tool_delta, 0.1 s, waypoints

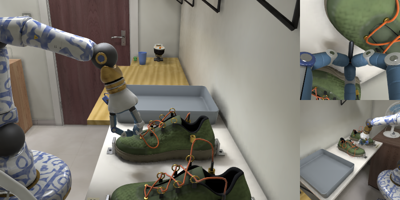R -42 389 690, 33 94 -7, 92 -31 22, 4, tips 0 -10 132, 9 6 132, -7 4 131. Base. Camera 1567, 0 37 93, 100 -1 0

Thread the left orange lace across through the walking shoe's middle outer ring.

R508510493500496519496t500502499i497497498m502499499 B501500500
